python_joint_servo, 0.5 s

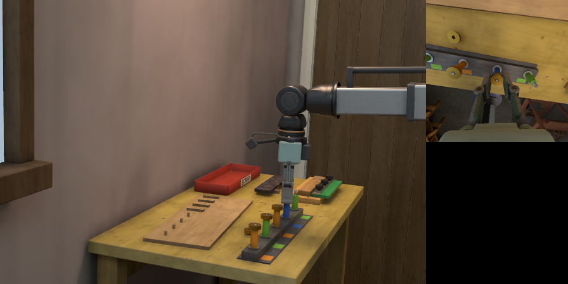R joints 0 86 135 135 0 -86 167, 778 4 851, 0 0 -100, 23 -97 0, 23. Torso joints 637. Camera 415 1450 1220, 35 -92 -17, -93 -37 4
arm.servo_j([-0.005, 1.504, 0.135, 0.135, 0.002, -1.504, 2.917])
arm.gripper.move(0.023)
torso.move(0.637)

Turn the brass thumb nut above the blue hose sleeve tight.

arm.servo_j([-0.005, 1.504, 0.135, 0.135, 0.002, -1.504, 2.623])
arm.gripper.move(0.034)
